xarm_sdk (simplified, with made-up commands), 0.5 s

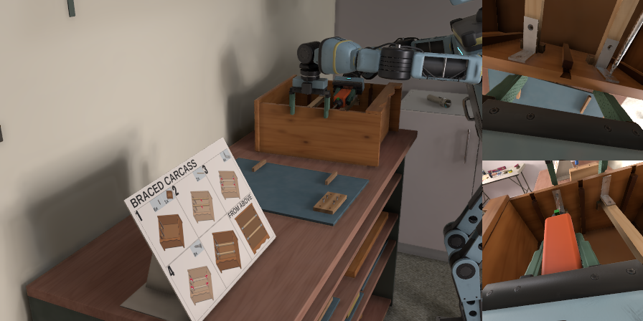R 539 -19 174, 19 90 -39, 98 -21 0, 42. L 641 158 176, 1 0 -100, -98 20 -1, 110. Base. Camera 450 2080 750, 21 -91 -36, -98 -21 -2
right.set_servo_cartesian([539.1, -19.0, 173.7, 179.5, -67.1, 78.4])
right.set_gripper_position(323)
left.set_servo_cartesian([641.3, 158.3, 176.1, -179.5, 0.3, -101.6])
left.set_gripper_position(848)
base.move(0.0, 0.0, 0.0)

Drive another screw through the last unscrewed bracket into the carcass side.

right.set_servo_cartesian([538.4, -14.1, 174.4, 179.4, -67.4, 78.5])
right.set_gripper_position(247)
left.set_servo_cartesian([640.3, 155.3, 176.8, -179.6, 0.0, -101.6])
base.move(0.0, 0.3, 0.0)
